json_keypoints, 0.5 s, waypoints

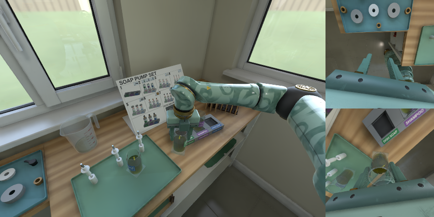R 469 -247 137, 0 0 -100, -36 -93 0, 56. L 401 403 227, 1 1 -100, -1 -100 -1, 46. Base. Head -24 37. Camera 168 -36 551, 73 -33 -60, -41 -91 0
{"right": {"points": [468.8, -247.0, 256.6, 482.5, -211.6, 136.6, 455.3, -282.7, 136.7]}, "left": {"points": [400.6, 402.1, 346.8, 401.0, 369.8, 226.6, 401.3, 435.7, 227.0]}, "base": [0.0, 0.0, 0.000], "head": [-0.421, 0.648]}

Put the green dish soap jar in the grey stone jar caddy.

{"right": {"points": [537.6, -306.9, 259.6, 565.4, -288.8, 139.7, 510.7, -325.7, 139.6]}, "left": {"points": [400.7, 402.5, 346.5, 401.1, 370.2, 226.4, 401.4, 436.1, 226.7]}, "head": [-0.420, 0.648]}
